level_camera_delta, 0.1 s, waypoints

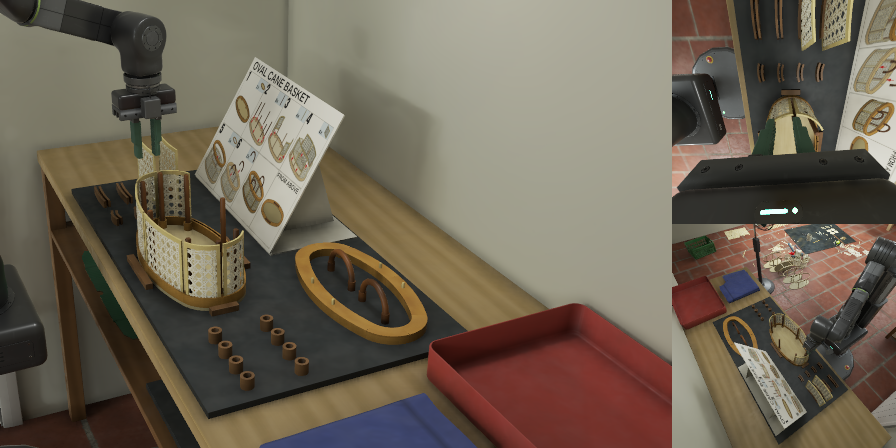R -340 642 1615, 1 100 -1, 85 0 53, 24. Base. Camera 824, 2 44 90, 100 -4 0

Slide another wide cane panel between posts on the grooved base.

R477509584501499501500 B500500500
